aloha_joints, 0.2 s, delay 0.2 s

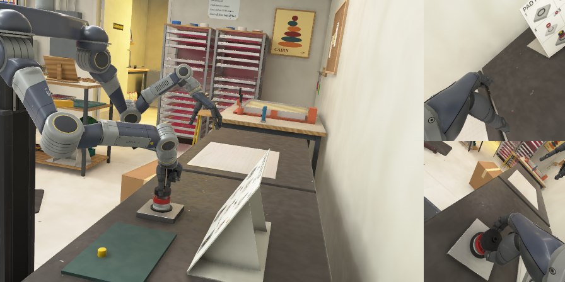R joints 14 54 -77 64 84 -64 -61, 466 55 828, 0 0 -100, -17 99 0, 47, tips 14 15 124, 24 77 125, 6 77 125, -10 40 59, -21 40 54. L joints 67 45 -38 95 43 -93 -12, 482 436 1004, 0 0 -100, -100 0 0, 96, tips 15 12 123, 21 -106 124, 4 -106 125, -13 -107 122, -28 -104 102. Torso joints 612. Base. Camera 911 -1114 1286, -24 95 -21, 96 26 11
[1.170, 0.793, -0.659, 1.664, 0.757, -1.619, -0.211, 1.00, 0.015, 0.012, 0.123, 0.021, -0.106, 0.124, 0.004, -0.106, 0.125, -0.013, -0.107, 0.122, -0.028, -0.104, 0.102, 0.240, 0.943, -1.345, 1.113, 1.471, -1.111, -1.067, 0.49, 0.014, 0.015, 0.124, 0.024, 0.077, 0.125, 0.006, 0.077, 0.125, -0.010, 0.040, 0.059, -0.021, 0.040, 0.054, 0.612, 0.000, 0.000, 0.000]

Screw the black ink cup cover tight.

[1.168, 0.794, -0.659, 1.661, 0.757, -1.618, -0.212, 1.00, 0.015, 0.012, 0.123, 0.021, -0.106, 0.124, 0.004, -0.106, 0.125, -0.013, -0.107, 0.122, -0.028, -0.104, 0.102, 0.390, 0.791, -1.452, 1.439, 0.796, -0.921, -0.017, 0.34, 0.017, 0.044, 0.117, 0.022, 0.062, 0.122, 0.006, 0.061, 0.121, -0.010, 0.041, 0.057, -0.021, 0.042, 0.052, 0.612, 0.000, 0.000, 0.000]
